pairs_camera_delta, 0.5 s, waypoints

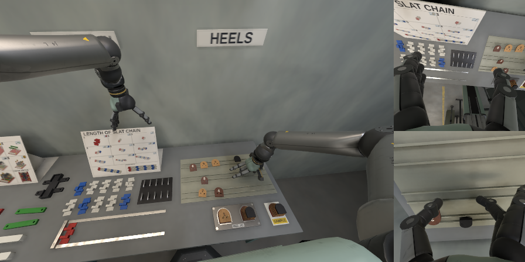R 310 248 792, -3 66 76, -99 7 -10, 62, tips 0 -41 145, 23 101 131, 0 39 146, -23 103 129. L -301 -38 610, 0 72 69, 99 -10 10, 126, tips 0 76 145, 23 -74 147, 0 -74 147, -23 -74 147. Base. Camera 1593, 0 -72 -69

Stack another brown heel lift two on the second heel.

R: position x=+80 y=-65 z=+69 rotation rx=+3.0 ry=+0.1 rz=-0.4 grip=-1 thumb thumb_x=+0 thumb_y=+0 thumb_z=+0 index index_x=+0 index_y=+2 index_z=-2 middle middle_x=+0 middle_y=+0 middle_z=+0 ring ring_x=+0 ring_y=-1 ring_z=+0 | L: position x=+0 y=+0 z=+0 rotation rx=+0.0 ry=+0.0 rz=+0.0 | base forward=+0 left=+0 turn_left=+0.0
